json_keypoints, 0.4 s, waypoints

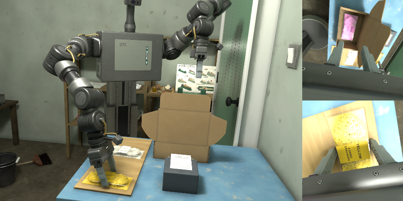R 674 -252 849, 17 26 -95, 84 -54 0, 78. L 522 179 1183, 12 -7 -99, 87 -48 14, 40. Base. Camera 1446 -424 1329, -90 37 -24, 37 93 5
{"right": {"points": [653.6, -283.0, 963.4, 632.5, -225.7, 849.1, 714.8, -278.8, 849.3]}, "left": {"points": [507.8, 187.2, 1301.7, 548.4, 164.9, 1187.1, 496.6, 193.3, 1178.7]}, "base": [0.0, 0.0, 0.000]}

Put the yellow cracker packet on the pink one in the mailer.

{"right": {"points": [616.5, -268.1, 1013.5, 596.0, -212.0, 899.0, 677.0, -262.9, 899.4]}, "left": {"points": [508.4, 187.6, 1301.6, 549.0, 165.2, 1187.0, 497.1, 193.5, 1178.6]}, "base": [0.0, 0.0, 0.001]}
